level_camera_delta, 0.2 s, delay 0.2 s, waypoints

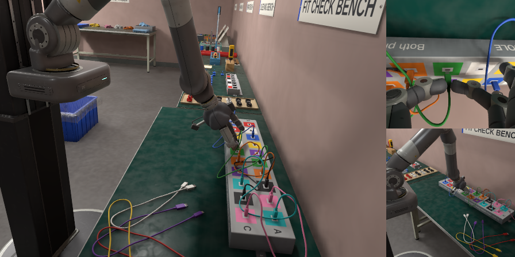R 183 447 934, 59 81 7, 3 -11 99, 5, tips 0 -18 159, 30 94 176, 0 10 160, -30 94 177. Base. Camera 1280, 2 39 92, 100 -6 0

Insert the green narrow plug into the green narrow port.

R500503500500499500495t500507496i500499500m500491495r500500500 B500500501
